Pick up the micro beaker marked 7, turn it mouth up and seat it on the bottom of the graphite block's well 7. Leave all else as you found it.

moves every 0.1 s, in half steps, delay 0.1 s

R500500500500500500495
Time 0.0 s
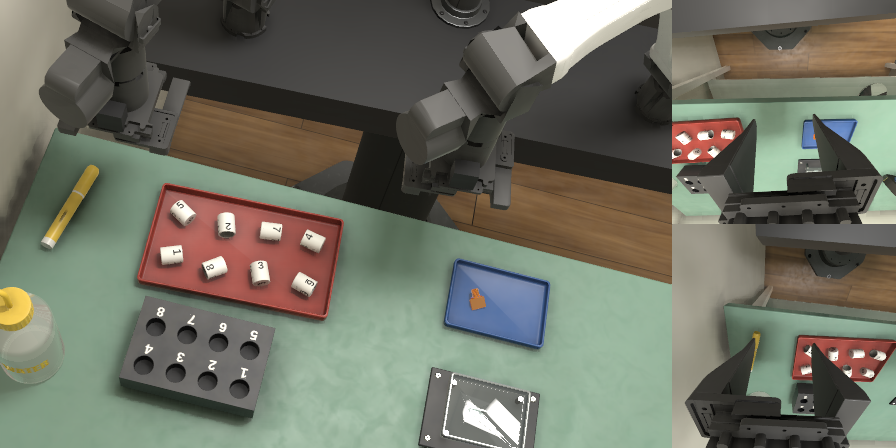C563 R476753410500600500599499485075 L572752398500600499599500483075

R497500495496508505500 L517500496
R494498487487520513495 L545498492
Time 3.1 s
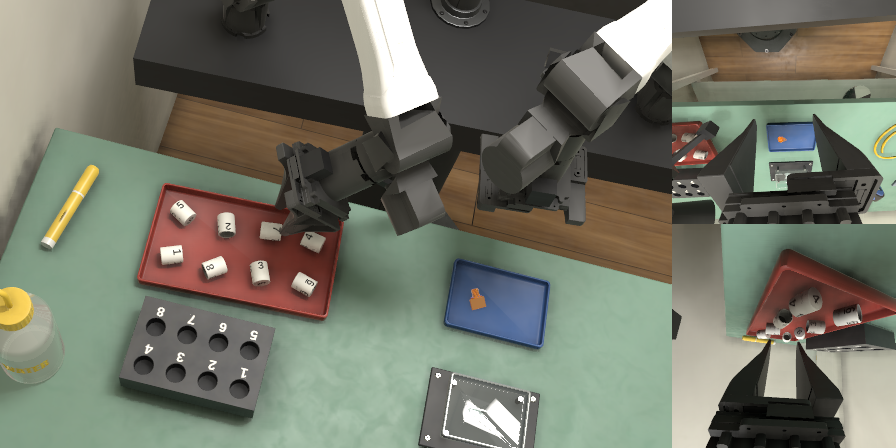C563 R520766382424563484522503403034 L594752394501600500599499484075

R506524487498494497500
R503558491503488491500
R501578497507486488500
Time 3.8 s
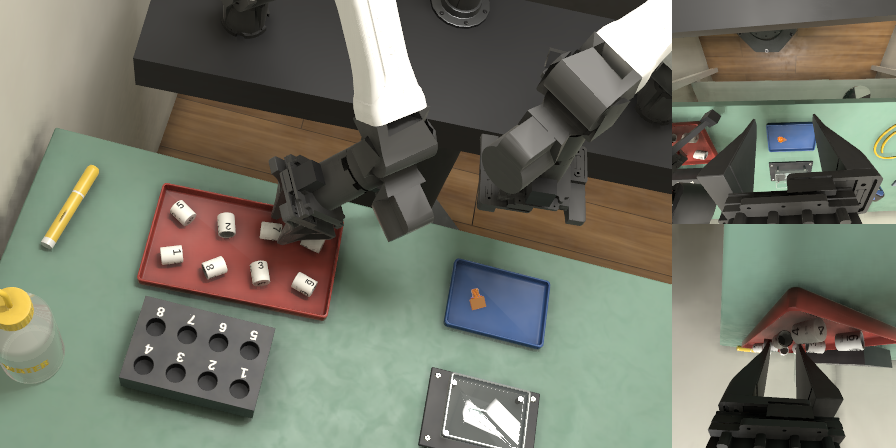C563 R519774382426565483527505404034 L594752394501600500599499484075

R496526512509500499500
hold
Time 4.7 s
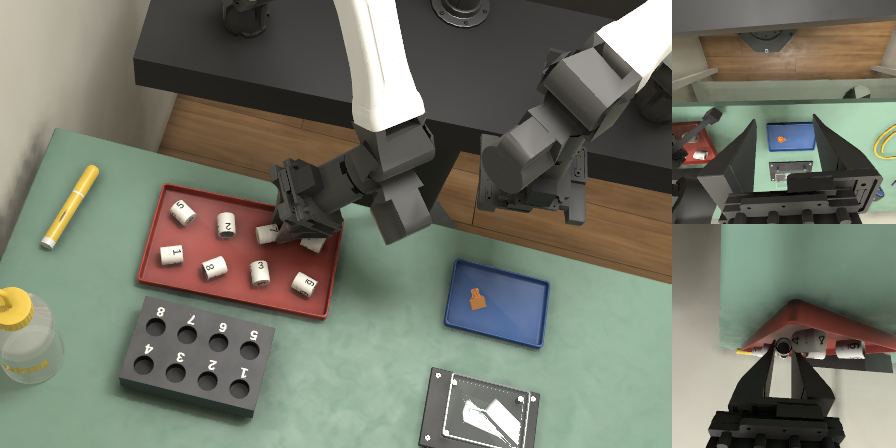C563 R519776382426565483527505404022 L594752394501600500599499484075

R497516509507500500490
hold
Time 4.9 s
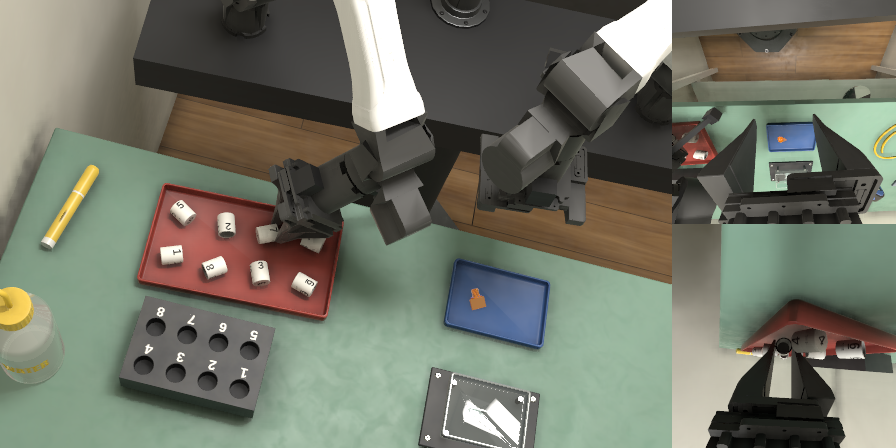C563 R519776382426565483527505404022 L594752394501600500599499484075

R495508510509500499500
R489472512517494501500
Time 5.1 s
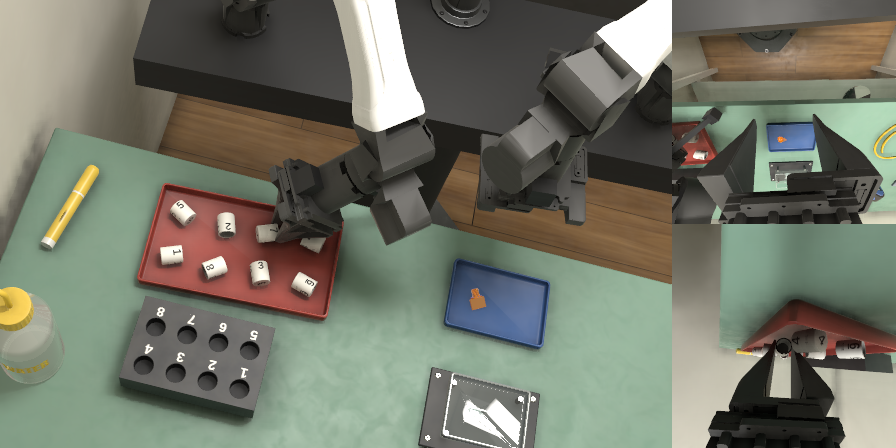C563 R519776382426565483527505404021 L594752394501600500599499484075

R482436509530488502500
R473422498542480502500
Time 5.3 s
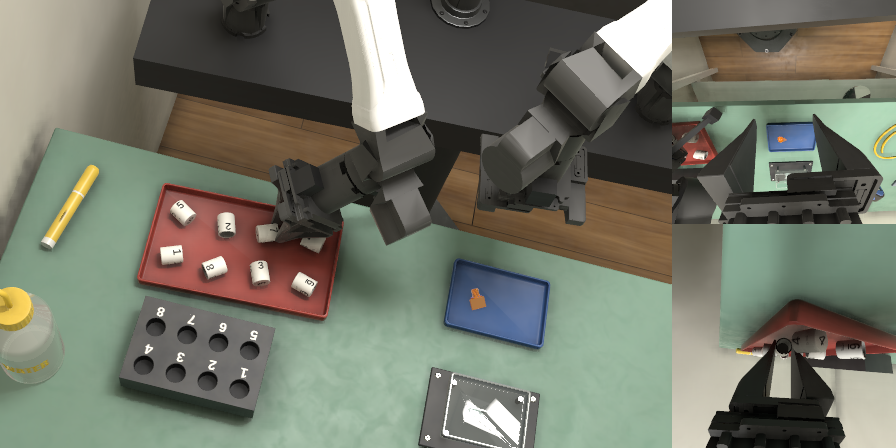C563 R519776382426565483527506404021 L594752394501600500599499484075

R473416484552470503500
R478432484567452505500
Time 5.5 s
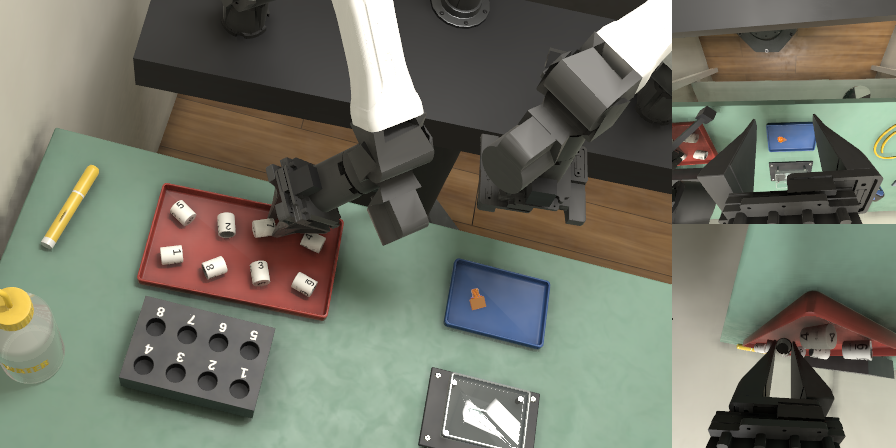C563 R518773383425565486530514406021 L594752394501600500599499484075

R485456498588430508500
R490478511611408514500
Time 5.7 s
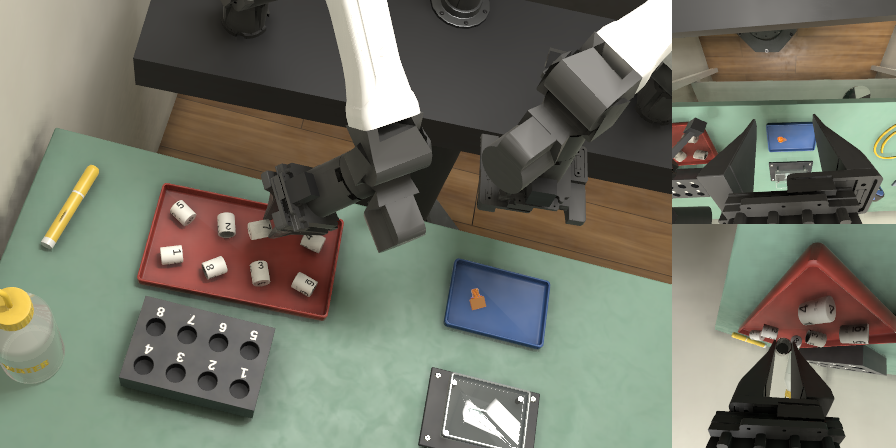C563 R516767380426566487535522409021 L594752394501600500599499484075

R495496518630390517500
R495506518642380521500
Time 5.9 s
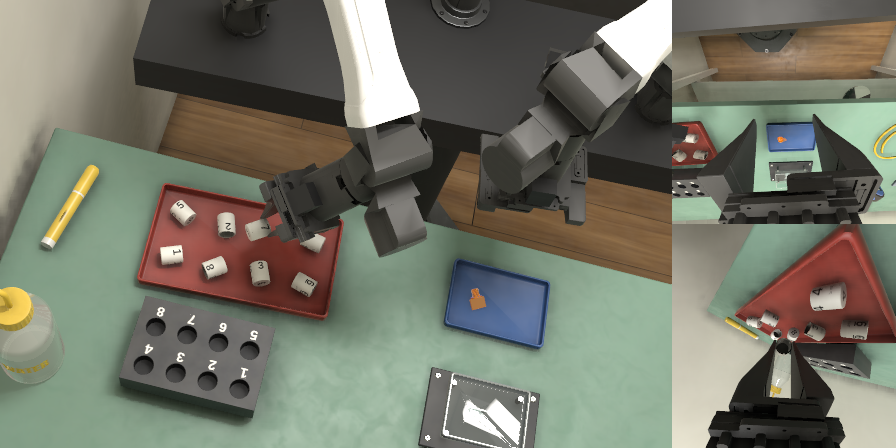C563 R515764379427567487548537421021 L594752394501600500599499484075

R496506517647374522500
R500498512649370521500
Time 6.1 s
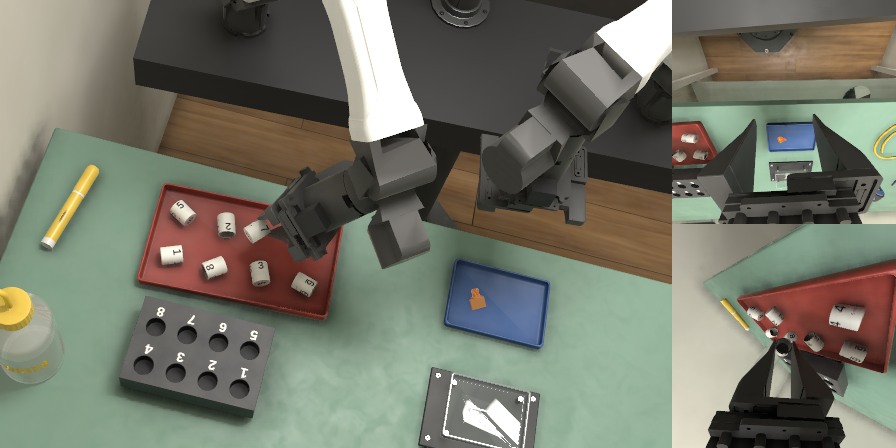C563 R515765380426567488561558447021 L594752394501600500599499484075

R502496506649368518500
R502494503649368518500
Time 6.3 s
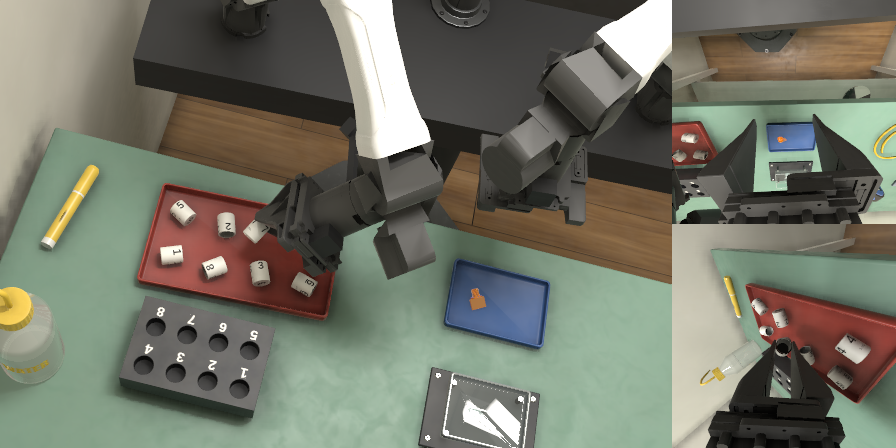C563 R515765381426566488567572485021 L594752394501600500599499484075

R500496500648370519500
R499500498642376518500
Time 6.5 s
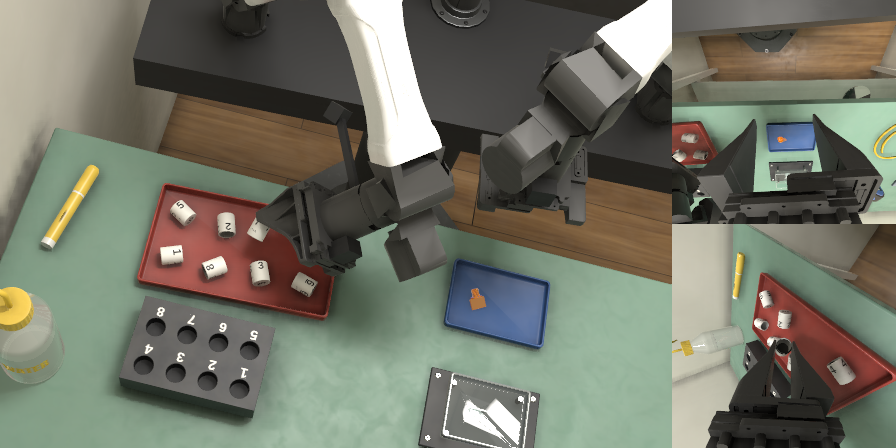C563 R515765381426567488563574526021 L594752394501600500599499484075

R495502492632386517500
R479494456613410513500
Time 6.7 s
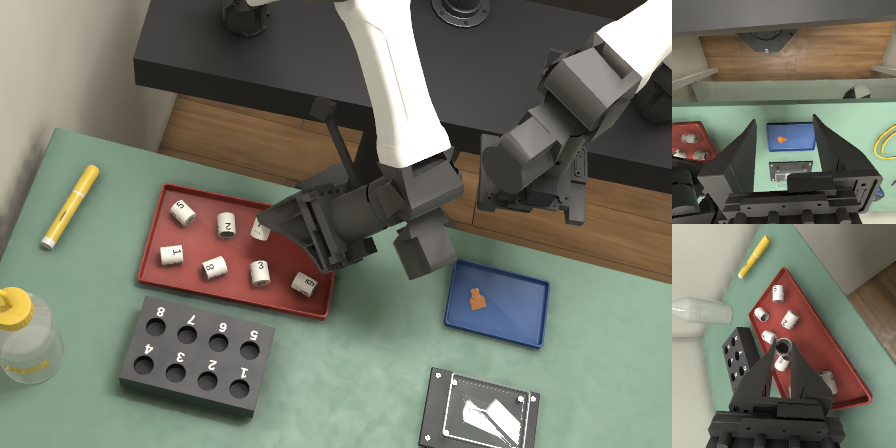C563 R515763381427567487547563561021 L594752394501600500599499484075

R461480413593432507500
R443466377578450500500
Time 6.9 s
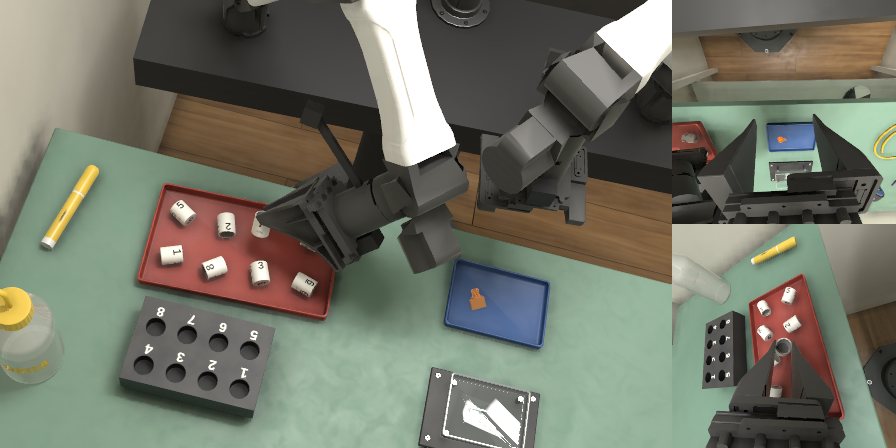C563 R514762380427567489528545585021 L594752394501600500599499484075

R425458358571460495500
R414462365568464495500
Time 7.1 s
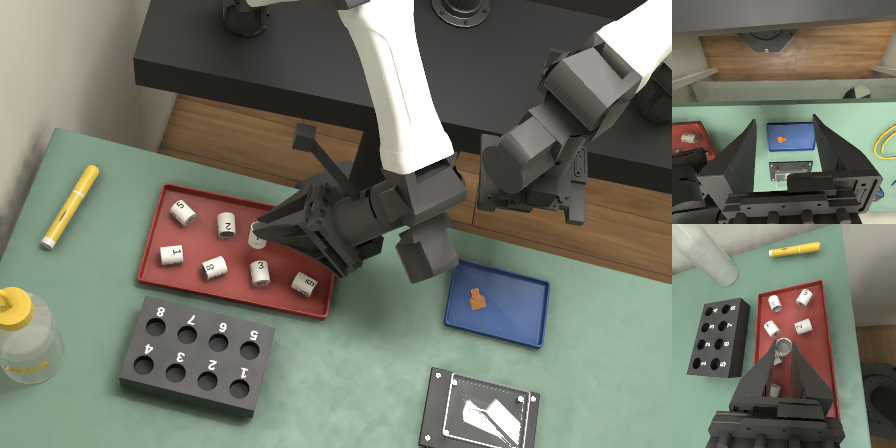C563 R512761373427568491517531594021 L594752394501600500599499484075

R416480383571464495500
R429508396567464493500
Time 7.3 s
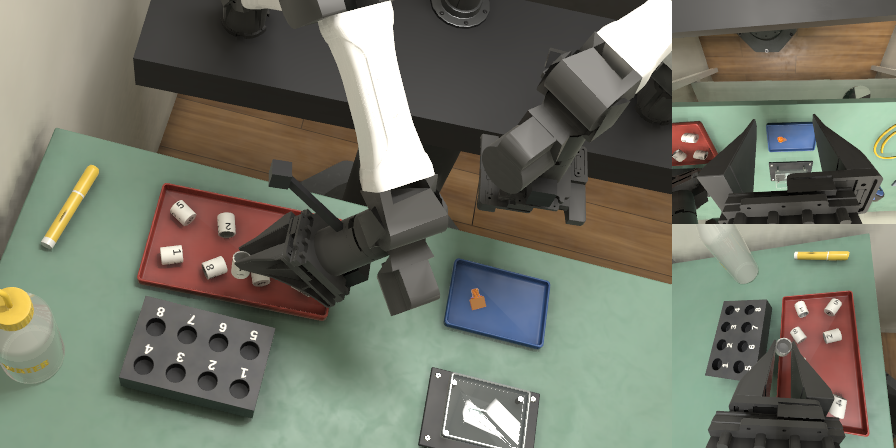C563 R505755358430571493511520597021 L594752394501600500599499484075

R445532407557466489500
R460546433
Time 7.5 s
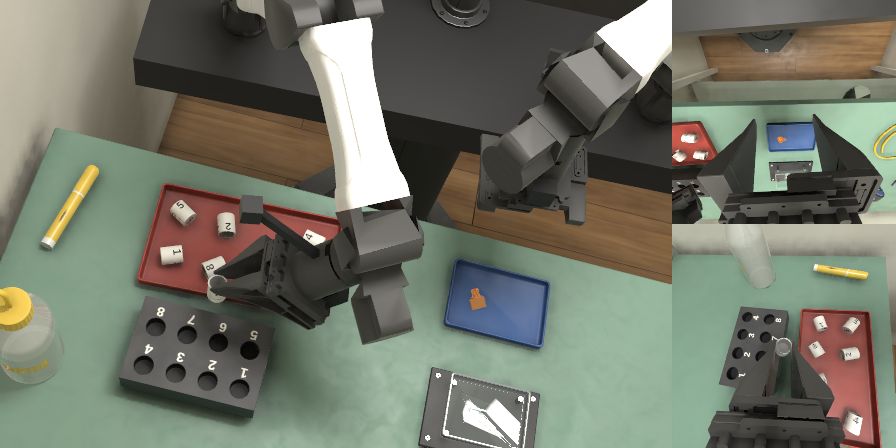C563 R500754352430571496506512599021 L594752394501600500599499484075

R474548460535480492500
R485544484525490494500
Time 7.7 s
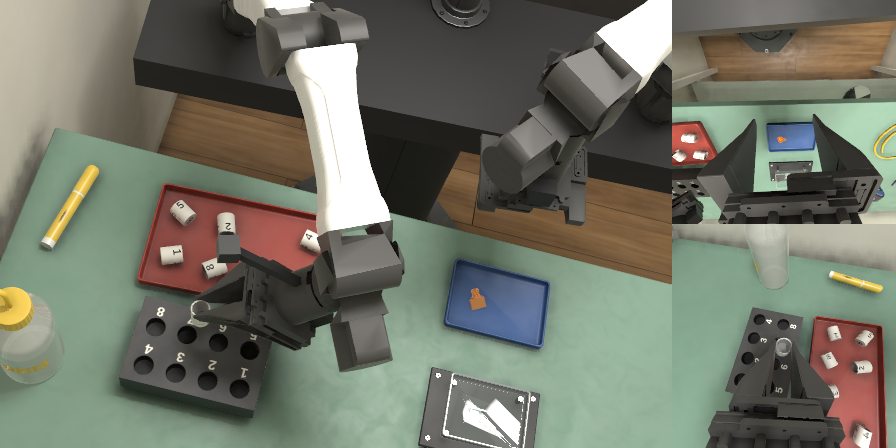C563 R496755345432573498501503600021 L594752394501600500599499484075

R493538497517496496500
R498530501
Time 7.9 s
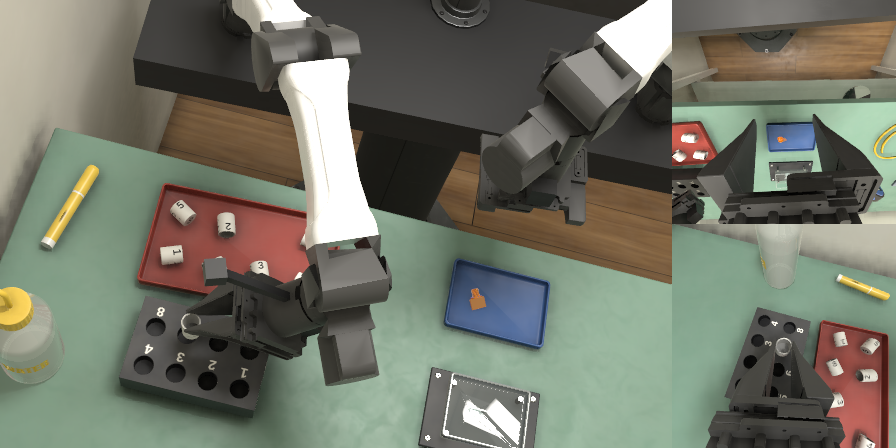C563 R495758343432574500497497600021 L594752394501600500599499484075

R499524503
hold
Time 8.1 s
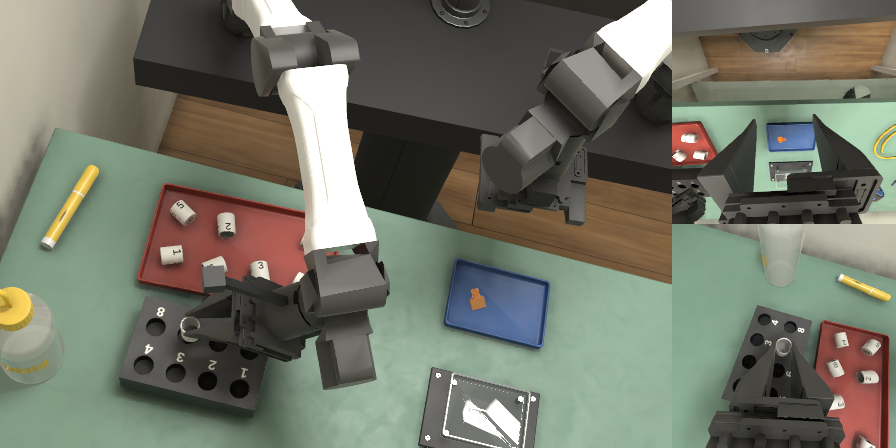C563 R495759343432574501497496600021 L594752394501600500599499484075

hold
R503522501506496506500
R504526500506492513500
R494530502507494515500
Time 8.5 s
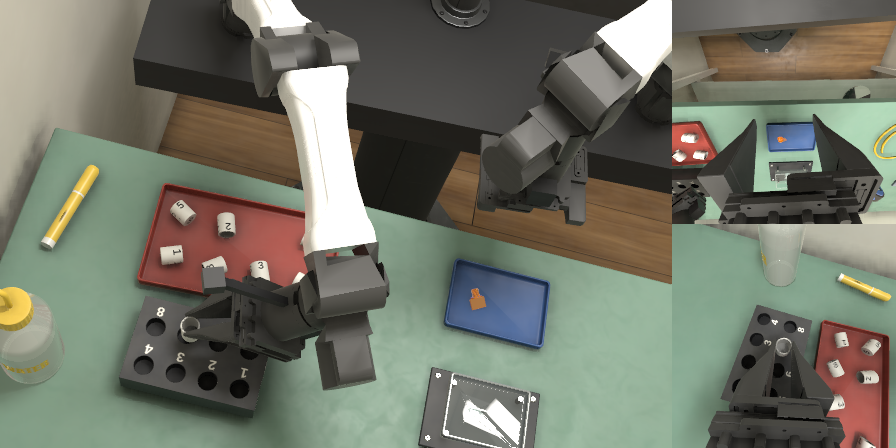C563 R495759343432574501497496600021 L594752394501600500599499484075

R480532506510496515500
R478532507510498512500
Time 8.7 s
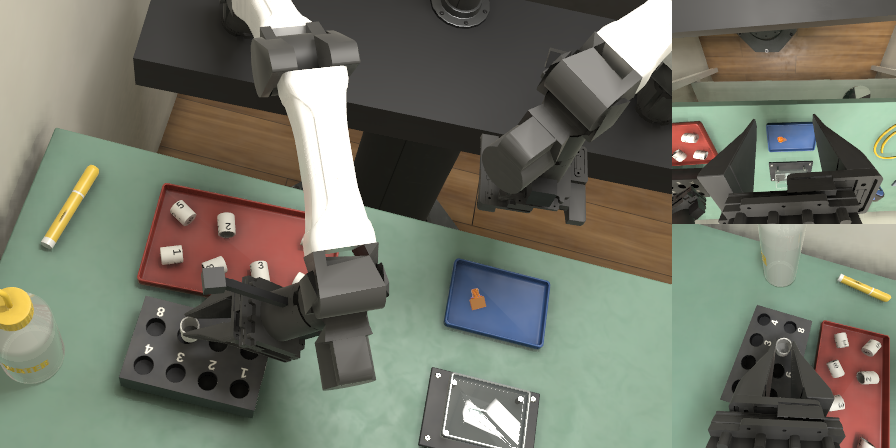C563 R495760343432573500496496600021 L594752394501600500599499484075

R481528503
hold
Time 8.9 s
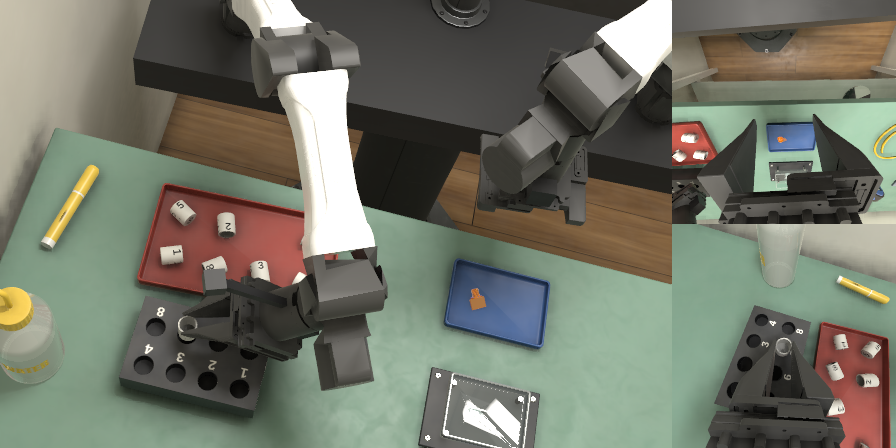C563 R494761344430572501496494600021 L594752394501600500599499484075

hold
hold
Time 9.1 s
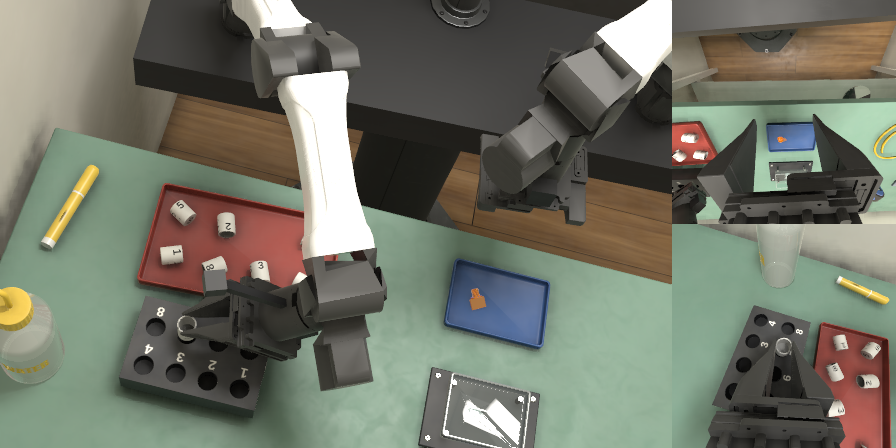C563 R494761344430571502496494600021 L594752394501600500599499484075

R492526503508498505500
R495530503508500502500
R493534504
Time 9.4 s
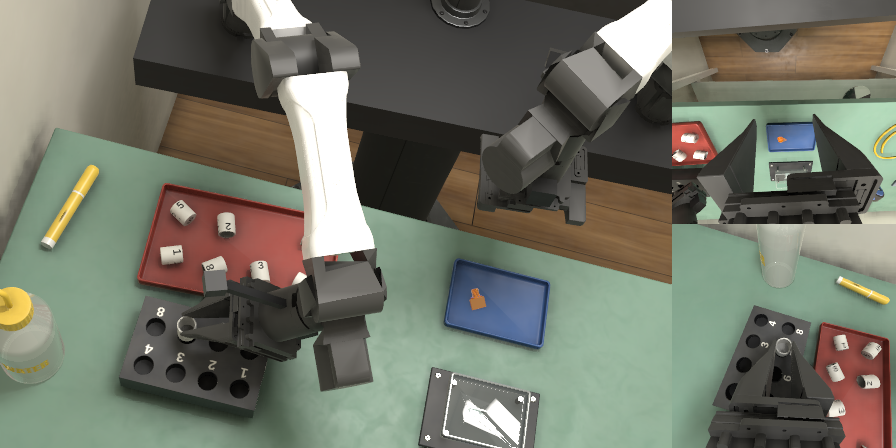C563 R493761344430571502496494600021 L594752394501600500599499484075

R493538504
R493538504508500502500
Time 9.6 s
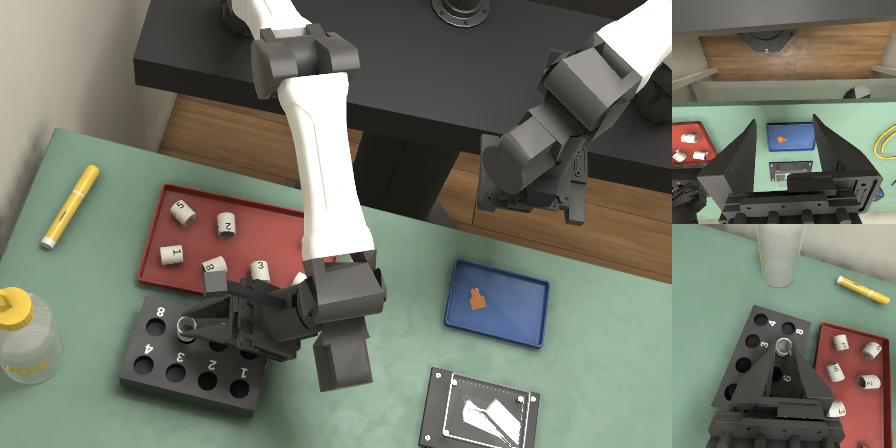C563 R493762344430571502496494600021 L594752394501600500599499484075

R493536504
R493538504
